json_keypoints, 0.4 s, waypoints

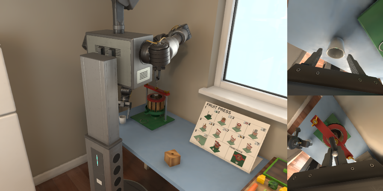R 494 31 1110, 0 0 -100, 76 -65 0, 17. L 263 192 818, -40 -14 -91, 33 -94 0, 80. Base. Camera -875 -874 1667, 73 55 -40, 61 -80 1
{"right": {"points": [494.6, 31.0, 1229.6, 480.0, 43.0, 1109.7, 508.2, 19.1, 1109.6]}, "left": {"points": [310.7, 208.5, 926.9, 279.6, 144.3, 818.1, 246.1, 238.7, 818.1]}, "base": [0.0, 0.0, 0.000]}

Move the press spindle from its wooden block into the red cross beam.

{"right": {"points": [493.1, 31.9, 1220.9, 485.9, 38.2, 1100.8, 501.3, 25.2, 1100.9]}, "left": {"points": [310.3, 208.9, 910.7, 279.6, 144.6, 801.9, 245.9, 239.0, 801.8]}, "base": [0.1, 0.0, 0.000]}
